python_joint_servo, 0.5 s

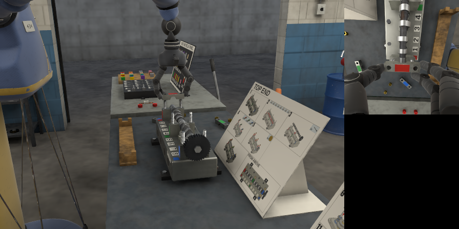R joints 108 31 -114 113 -71 8 -12, 699 -110 199, 1 1 -100, -100 -3 -1, 75, tips 0 -53 177, 15 54 178, -15 36 177. Torso joints 744. Base. Camera 561 -1335 513, 10 94 -31, 99 -11 -2
arm.servo_j([1.887, 0.536, -1.986, 1.966, -1.233, 0.145, -0.202])
arm.gripper.move(0.075)
arm.move_thumb(0.000, -0.053, 0.177)
arm.move_index(0.015, 0.054, 0.178)
arm.move_middle(-0.015, 0.036, 0.177)
torso.move(0.744)
base.move(0.000, 0.000, 0.000)

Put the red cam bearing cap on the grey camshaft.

arm.servo_j([1.869, 0.535, -1.991, 1.966, -1.225, 0.119, -0.193])
arm.gripper.move(0.059)
arm.move_thumb(0.000, -0.040, 0.176)
arm.move_index(0.015, 0.034, 0.177)
arm.move_middle(-0.015, 0.032, 0.176)
